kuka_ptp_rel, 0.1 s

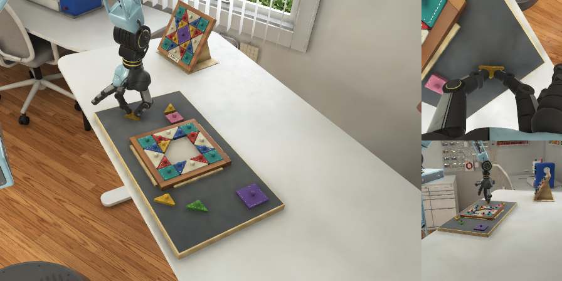R joints -16 41 10 119 -10 21 -101, 558 245 56, -3 5 -100, -70 72 6, 9, tips 0 -18 176, 30 124 157, 0 15 178, -30 123 158. Torso joints 622. Base. Camera 229 -751 822, 42 63 -65, 87 -49 8

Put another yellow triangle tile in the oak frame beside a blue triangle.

PTP_REL {A1 0.00, A2 -0.20, A3 0.05, A4 0.08, A5 0.03, A6 0.11, A7 0.02}
GRIP(0.0)
SET_index({index_x 0.0, index_y -3.0, index_z 2.0})
SET_ring({ring_x 0.0, ring_y -2.0, ring_z 2.0})
